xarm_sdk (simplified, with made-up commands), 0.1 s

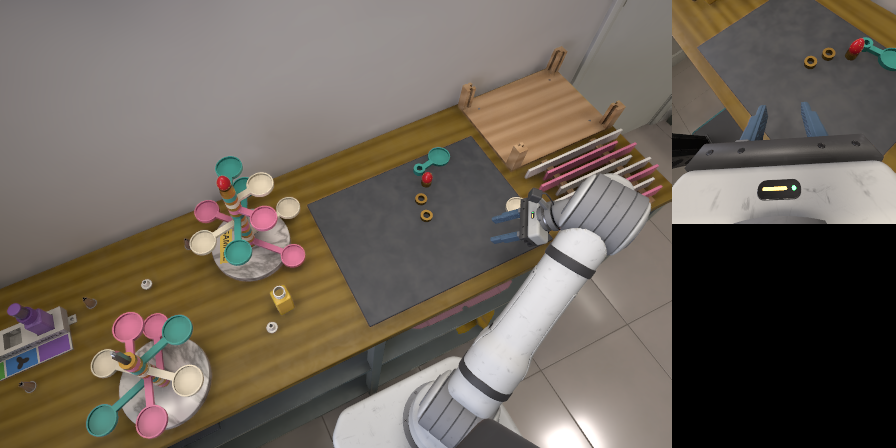R 393 -361 134, 43 56 -71, 80 -60 0, 48. Base. Camera 33 199 1193, 46 -17 -87, -42 -91 -5
arm.set_servo_cartesian([392.7, -360.5, 134.3, 179.6, -45.1, 53.4])
arm.set_gripper_position(373)
base.move(0.0, 0.0, 0.0)

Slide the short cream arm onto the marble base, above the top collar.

arm.set_servo_cartesian([390.3, -420.1, 127.2, 179.6, -45.1, 47.9])
